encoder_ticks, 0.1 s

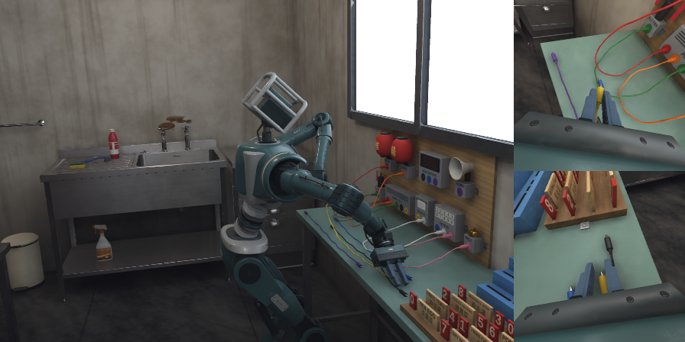R joints 92 74 -129 117 -142 97 -38, 341 -509 17, 6 -77 -63, -100 -8 1, 20. L joints 117 -2 -122 128 -90 96 -3, 326 119 116, 44 59 -67, 82 -57 3, 12. Torso joints 348. Base. Camera -369 -1802 717, 19 96 -22, 98 -20 -4
3096,2893,583,3384,429,3147,1616,20,3378,2026,658,3501,1021,3139,2018,12,348,0,0,2048

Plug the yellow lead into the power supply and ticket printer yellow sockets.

3083,2868,591,3404,444,3175,1650,20,3378,2026,658,3501,1021,3139,2018,0,348,0,0,2048
